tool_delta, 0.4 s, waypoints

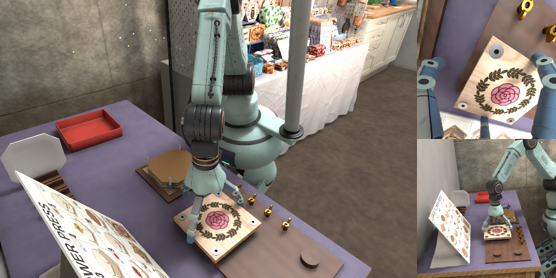R 2 523 474, 2 100 -3, 66 -4 -75, 142, tips 0 -84 143, 80 41 141, -81 41 140. Base. Camera 560, 1 54 84, 100 -1 0

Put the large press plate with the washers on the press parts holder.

R500500504500500500500i486498505m514497505 B500500500
